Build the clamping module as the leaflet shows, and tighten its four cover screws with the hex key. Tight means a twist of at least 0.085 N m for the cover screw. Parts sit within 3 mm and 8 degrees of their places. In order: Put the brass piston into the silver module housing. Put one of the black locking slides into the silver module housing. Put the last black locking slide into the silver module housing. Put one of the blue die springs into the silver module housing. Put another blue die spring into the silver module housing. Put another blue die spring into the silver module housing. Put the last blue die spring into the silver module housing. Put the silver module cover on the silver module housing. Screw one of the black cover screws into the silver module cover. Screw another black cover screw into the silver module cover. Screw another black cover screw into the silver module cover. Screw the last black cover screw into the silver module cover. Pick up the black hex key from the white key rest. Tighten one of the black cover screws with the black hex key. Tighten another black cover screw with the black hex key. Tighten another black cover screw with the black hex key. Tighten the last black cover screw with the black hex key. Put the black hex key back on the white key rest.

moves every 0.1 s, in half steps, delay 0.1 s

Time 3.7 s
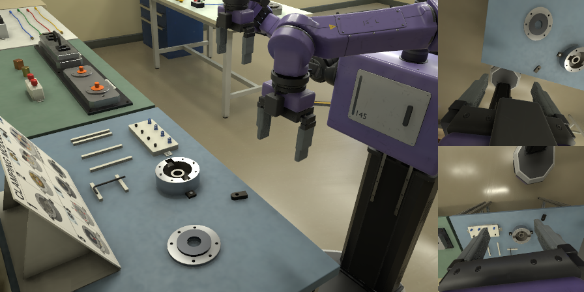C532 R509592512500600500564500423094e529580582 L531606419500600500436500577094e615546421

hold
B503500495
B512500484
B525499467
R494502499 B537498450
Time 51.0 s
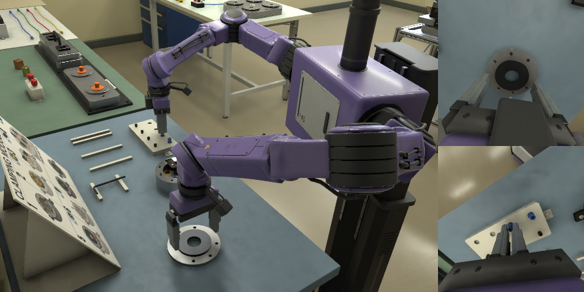C532 R454660527500600500526500403011e511590586 L487662409500600500583501556091e548574361

R518450404
R522470376
R526488360e443464419
R529494357e442468411
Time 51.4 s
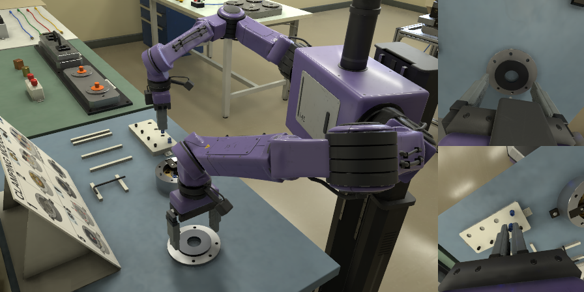C532 R456652514500600500526500403011e506585580 L487661409499600499583501556091e548574361

R529496357e446472404
R529496357e451474399
R527496363e457480394
R525500374e465486402
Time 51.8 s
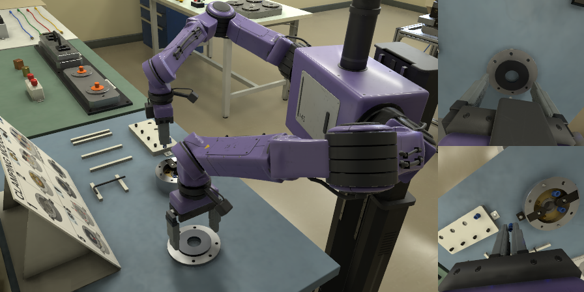C532 R461651491501600501526501403011e497579564 L487661409499600499583501556091e548574361

R517512407e475498429
R511524445
R503522478
R501514494
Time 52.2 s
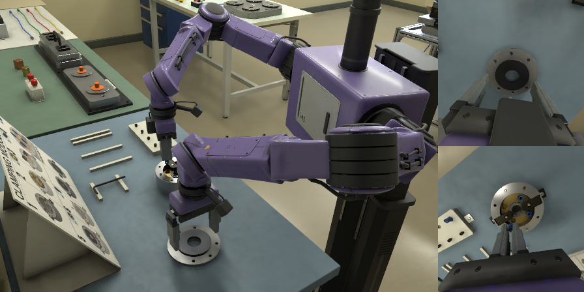C532 R464651474501600501526501403011e492578550 L487662409499600500583501556091e548574361

R500504500500500502500
hold
hold
hold
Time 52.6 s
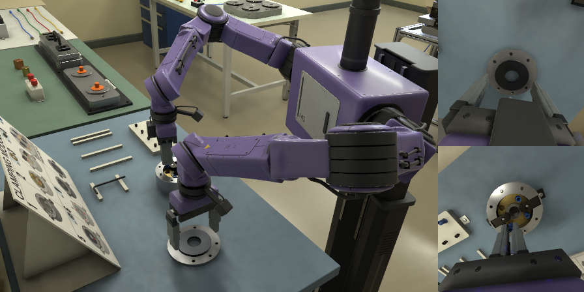C532 R464654473500600500526500403011e492579549 L487661409500600500583501556091e548574361

R500508500
R500516500
R500522498
R500522498
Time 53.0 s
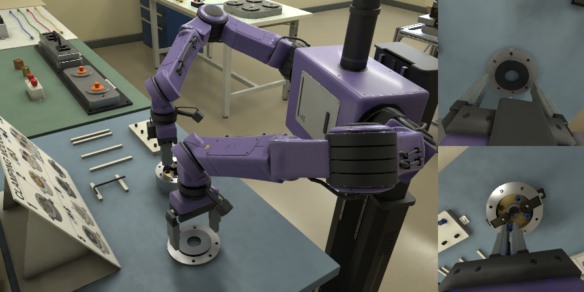C532 R464655473500600500526500403011e492579549 L487661409499600500583501556091e548574361

R500520500
R500516500
R500510500
R500506500
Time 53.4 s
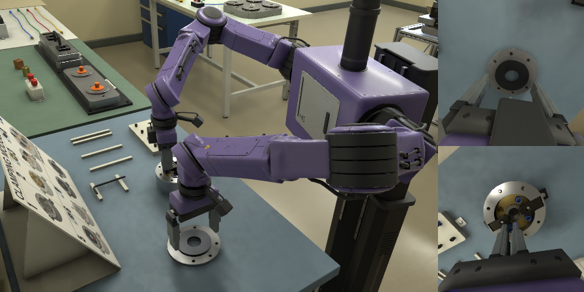C532 R464658472500600500526500403011e491580548 L487662409499600500583501556091e548574361

R500502500
hold
hold
R500500500500500500515
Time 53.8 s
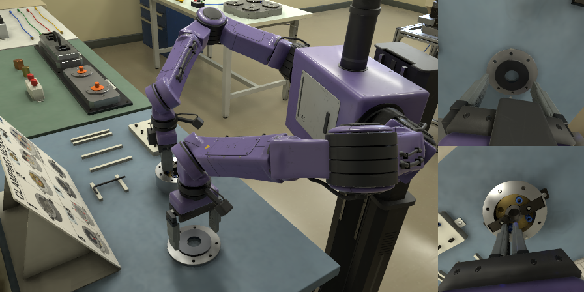C532 R464659472500600500526500403011e491581548 L487662409499600500583501556091e548574361

R500500500500500500506
R500496500
R500484500
R501468504500500500507e506490510
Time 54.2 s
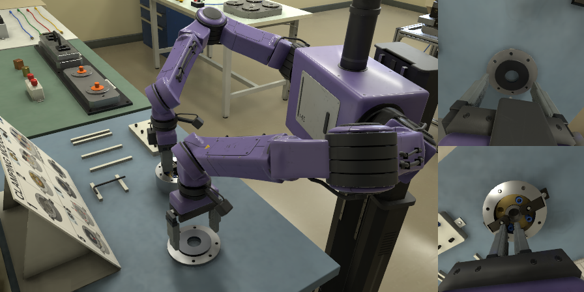C532 R464659472500600500526500403017e491581548 L487662409500600500583501556091e548574361

R497454530e514488536
R496450563
R493464603
R491484629e545508609
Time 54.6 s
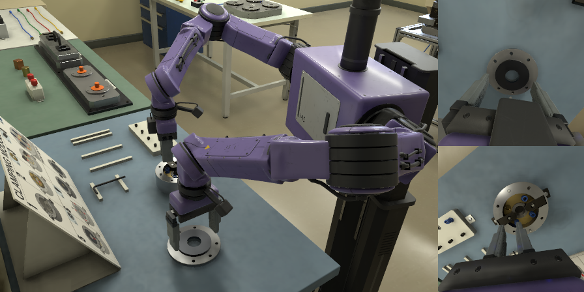C532 R464652478500600500526500403024e493579553 L487662409500600500583501556091e548574361

R490500643e551526616
R489506647e558534614
R490508643e564536605
R490514633e562540590
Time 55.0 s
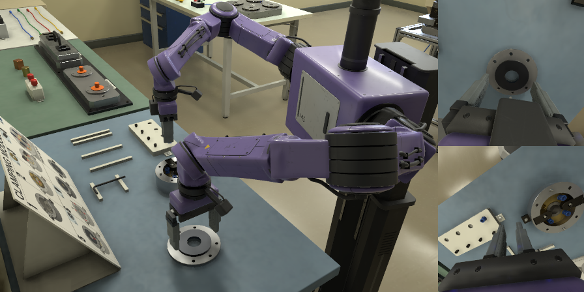C532 R462651501499600500526500403024e501581571 L487661409500600500583501556091e548574361

R494534597
R497552557
R499560522
R499552506
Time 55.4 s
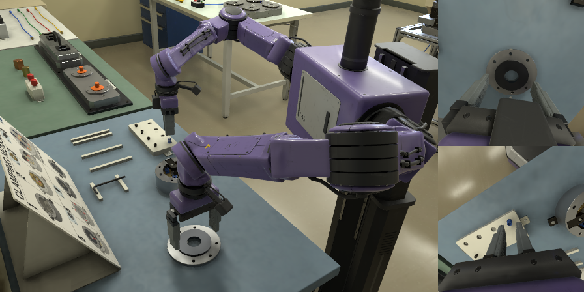C532 R461655516500600500526500403024e509587583 L487661409499600500583501556091e548574361

R498532502
hold
hold
R502500500
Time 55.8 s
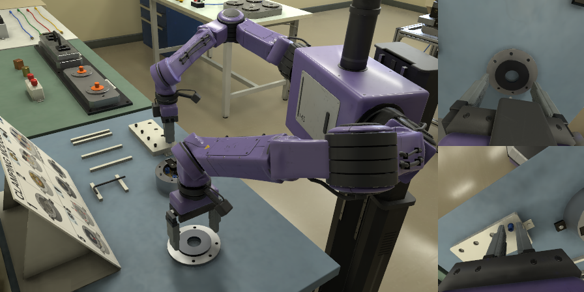C532 R461662517500600500526500403024e508589583 L487662409500600500583501556091e548574361

hold
hold
R500500500500500500476
hold
hold
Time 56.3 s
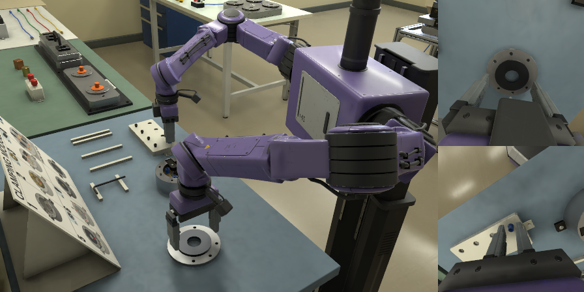C532 R461662517500600500526500403024e508589583 L487662409500600500583501556091e548574361

hold
R500490500
R500476500
R503454488
R509432471
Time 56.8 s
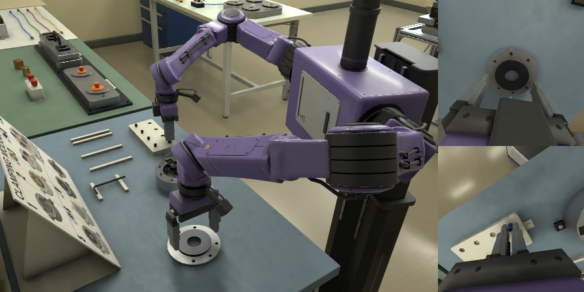C532 R461661517500600500526500403011e509589583 L487662409500600500583501556091e548574361

R520430441
R532452407e466462449
R540478380e451466427
R543496366e446468414
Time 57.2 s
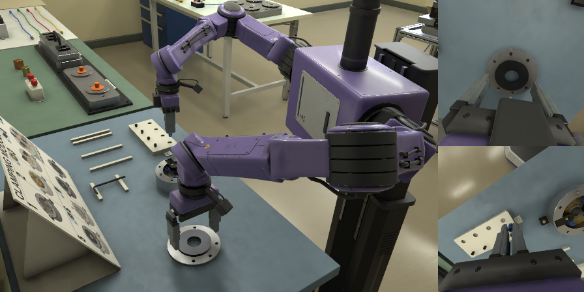C532 R463650509500600500526501403011e507583579 L487661409499600499583501556091e548574361

R543500366498500500500e449470408
R541504374e455474408
R534510397e465484420
R522522431e476498445
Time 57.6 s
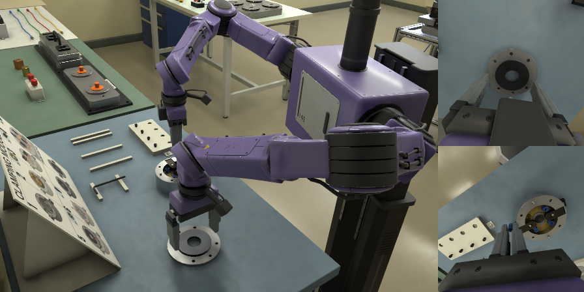C532 R470650487500600501526501403011e498578564 L487662409500600500583501556091e548574361

R512526466
R503520488
hold
hold
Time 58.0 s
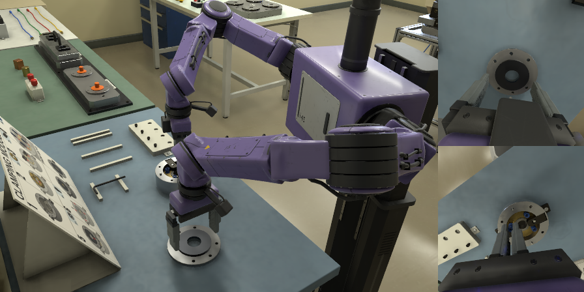C532 R473653478500600500526500403011e495578557 L487662409500600500583501556091e548574361

hold
R500508500
R502518500
R502524500
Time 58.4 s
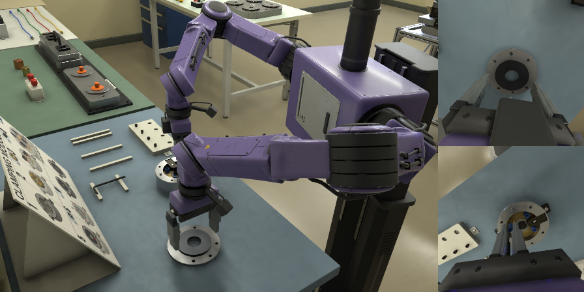C532 R473654478500600500526500403011e495578557 L487661409499600500583501556091e548574361

R502522500
R500518500
R500516500
hold
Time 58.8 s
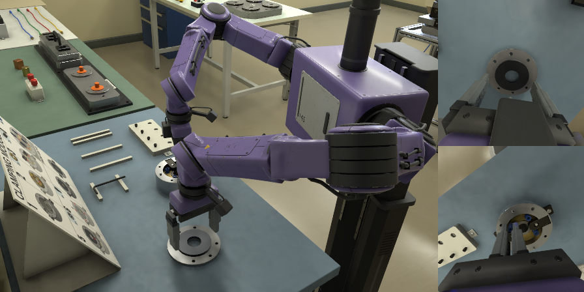C532 R473657479500600500526500403011e494579556 L487661409500600500583501556091e548574361

hold
hold
hold
R500500500500500500515 L499512504
R500496500500500500506 L496524507
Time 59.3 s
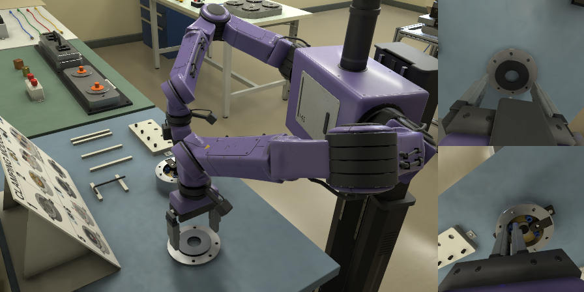C532 R473659479500600500526500403011e494580556 L487662409500600500583501556091e548574361

R500482500 L496534507
R500466500 L497532505
R500452500e508484508 L499522504
R500450500 L502510500
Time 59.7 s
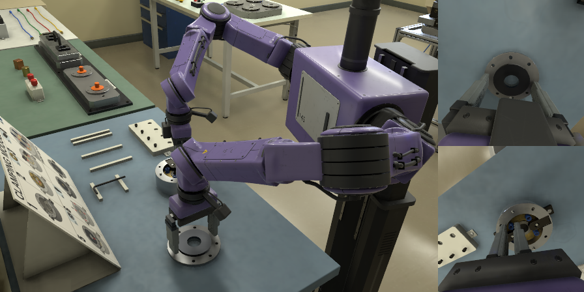C532 R473657479500600500526500403017e494579556 L486666410500600500583500556091e546575362

R502464498 L502502500
R500480500
R500494500
hold
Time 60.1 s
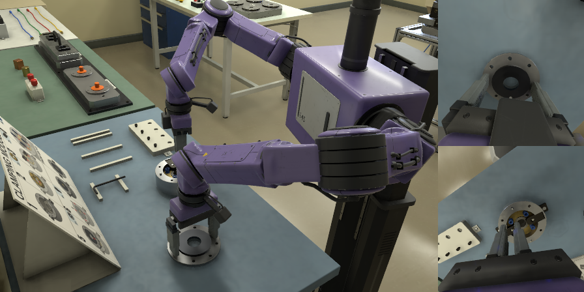C532 R473650478500600500526500403017e495576557 L487667410499600500583501556091e545576362

hold
L500500500500500500460
L500500500500500500460
L500500500500500500460
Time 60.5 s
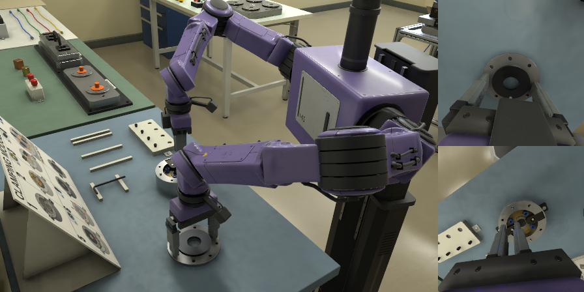C532 R473650479500600500526500403017e495576557 L487667410500600500583501556091e545576362

L500500500500500500490
R498500502500498500505 L500496500500498500490
R488500516500482500500 L500482500500488500490
R475500537500460500500 L500460500500474500500
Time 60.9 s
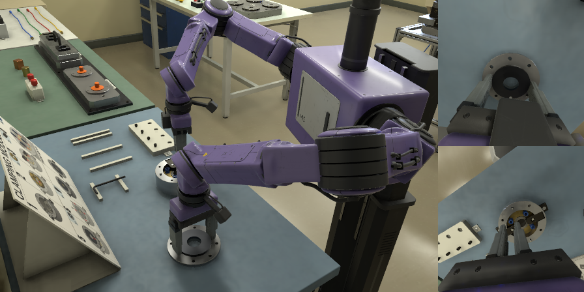C532 R473650479500600500526500403022e495576557 L487667410499600500583501556078e545576362

R454502567500428500500e510540556 L499418506500448500500e520454511
R437502594500402500500e517552570 L496388519500426500500e523434524
R428504611500384500500e522560575 L491392559500408500500e500426553
R424506618500376500500e527554570 L481422600500400500500e472428588
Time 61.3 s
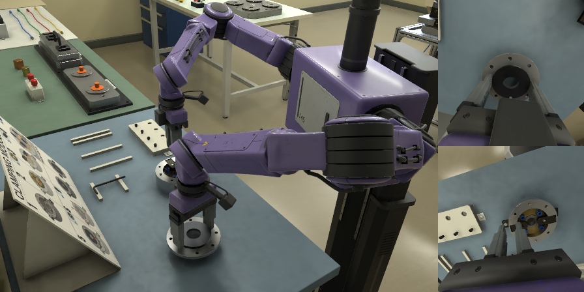C532 R467650487500600500556500417022e497581565 L487658410500600500567500574078e548570364

R419506619500374500500e527550560 L476458634500400500500e449438617
R419508619500374500500e525544551 L472478648500400502500e445452635
R420506617502374500500e524540540 L472486650500404502500e450464640
R422504616502374502500e519536533 L475488644500408502500e458476638
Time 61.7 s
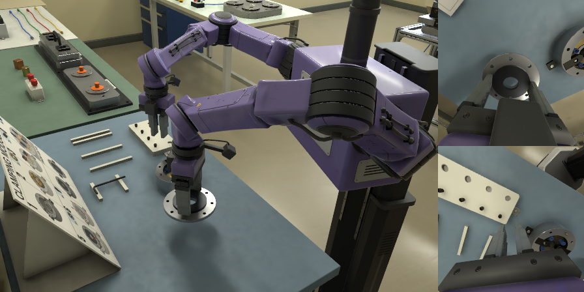C532 R453651506501600499597499474022e501590575 L483649429501600499516500599078e541559380

R422502616502374502500 L481488619500426502500
R422504616500374502500 L486490587502446502500
R423508614500374502500 L493492550502470502500
R429512603500380502500 L495492521502486500500
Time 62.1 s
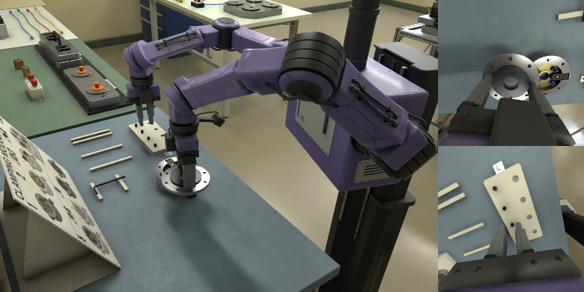C532 R440652526501600500590500544022e504595580 L479648450501600499470501595078e536556401

R448526576502410502500 L499492504
R467536546502448502500
R485532519502478502500e498520500
R496518507
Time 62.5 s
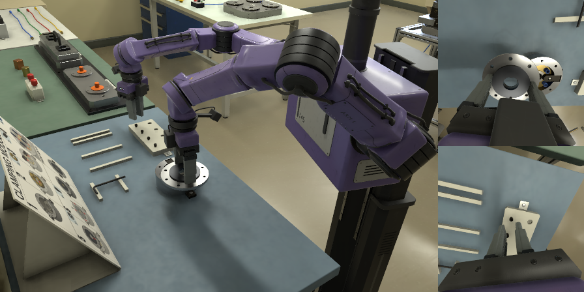C532 R430656540501600500553500585022e504598580 L479648453501600500464500593078e535556403

hold
hold
hold
hold
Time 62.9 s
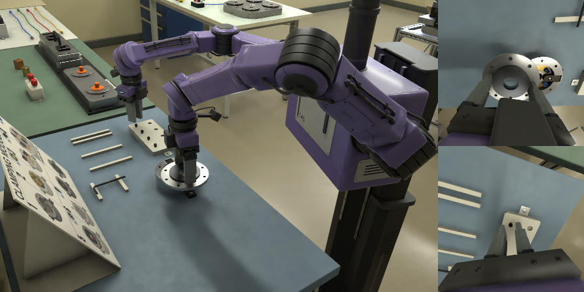C532 R430658541500600500550500587022e504600580 L479648452501600500464500593078e535555403

hold
hold
R502498498
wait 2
L499496512
L494498525500498500500
L484504554
L474508576500496500500
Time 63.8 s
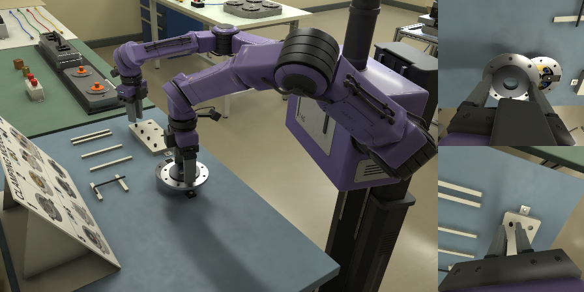C532 R430658541500600500550500587022e504600580 L478648454501600500464500593078e534556404

L467512589e468540569
L470514586502496502500
L480516561
L490516535
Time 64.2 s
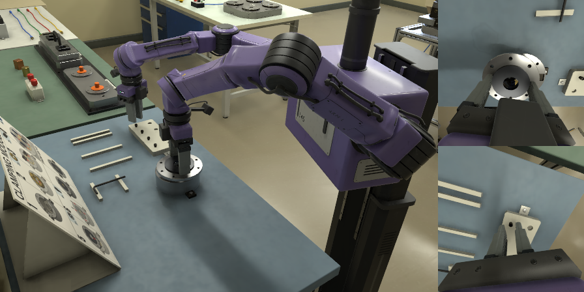C532 R430658541500600500550500587022e504600580 L473651467501600500462501593078e529562415

hold
L500502502500500500500
hold
hold
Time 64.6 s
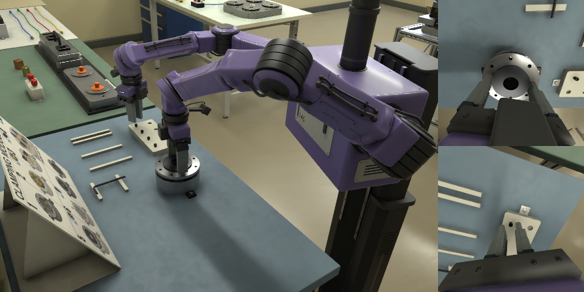C532 R430658541500600500550500587022e504600580 L472654471500600500462500592078e528564418

hold
hold
L502494500
L502498500
L502502500
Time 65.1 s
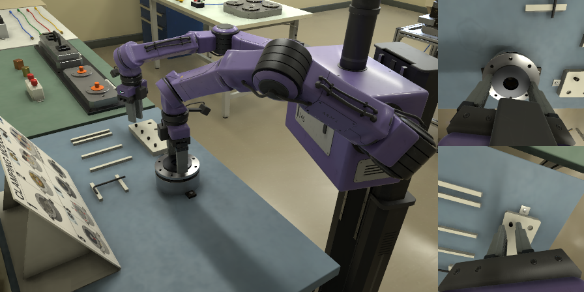C532 R430658541500600500550500587022e504600580 L472654471500600500462500592078e528565419

L502506498
L502506498
L502506498
L502502500
